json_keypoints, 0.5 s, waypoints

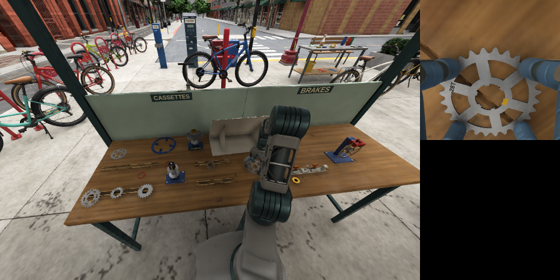R 529 -208 18, 0 0 -100, 100 -2 0, 91, tips 0 -55 158, 56 0 158, 0 55 158, -55 0 158. Base. Head -8 42. Camera 23 152 724, 74 -10 -67, -14 -99 0
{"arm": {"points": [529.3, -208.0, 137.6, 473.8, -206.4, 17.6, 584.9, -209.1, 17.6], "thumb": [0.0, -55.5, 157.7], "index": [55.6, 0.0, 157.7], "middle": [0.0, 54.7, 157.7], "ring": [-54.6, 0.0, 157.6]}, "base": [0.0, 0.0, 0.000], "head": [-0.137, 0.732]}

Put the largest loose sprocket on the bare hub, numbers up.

{"arm": {"points": [525.7, -197.6, 152.5, 482.8, -200.0, 30.6, 578.6, -195.6, 34.6], "thumb": [0.0, -46.5, 156.0], "index": [42.6, 0.0, 155.7], "middle": [0.0, 42.5, 155.3], "ring": [-42.6, 0.0, 155.6]}}
